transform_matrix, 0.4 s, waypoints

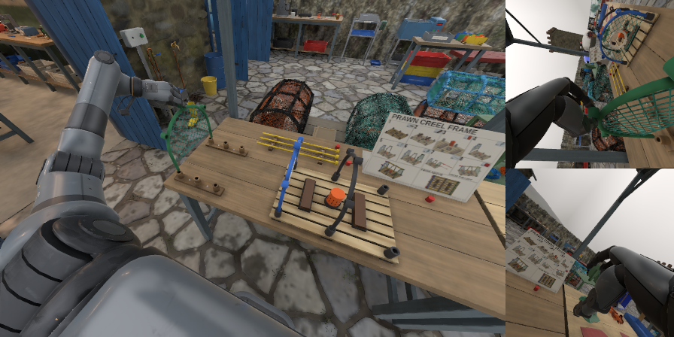R 421 -528 332, 65 -15 -74, 73 -15 67, 52, tips 16 0 124, 28 92 125, 6 44 75, -13 40 66. L 599 578 323, 71 -6 -71, -20 94 -28, 2, tips 16 -33 123, 25 -59 124, 6 -44 63, -13 -42 57. Base. Camera 122 34 657, 61 28 -74, 42 -91 0
right matrix: 0.207 0.730 0.651 0.421 0.978 -0.146 -0.147 -0.528 -0.013 0.667 -0.745 0.332; gripper: 0.052; thumb: 0.016 0.000 0.124; index: 0.028 0.092 0.125; middle: 0.006 0.044 0.075; ring: -0.013 0.040 0.066
left matrix: -0.678 -0.204 0.706 0.599 -0.341 0.938 -0.057 0.578 -0.651 -0.279 -0.706 0.323; gripper: 0.002; thumb: 0.016 -0.033 0.123; index: 0.025 -0.059 0.124; middle: 0.006 -0.044 0.063; ring: -0.013 -0.042 0.057
base: 0.000 0.000 0.000

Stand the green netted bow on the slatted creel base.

right matrix: 0.207 0.730 0.651 0.421 0.978 -0.146 -0.147 -0.528 -0.012 0.667 -0.745 0.332; thumb: 0.017 0.000 0.124
left matrix: -0.679 -0.202 0.706 0.600 -0.340 0.938 -0.058 0.546 -0.651 -0.280 -0.706 0.417; gripper: 0.000; thumb: 0.019 -0.048 0.119; index: 0.024 -0.045 0.119; middle: 0.006 -0.045 0.063; ring: -0.013 -0.043 0.056
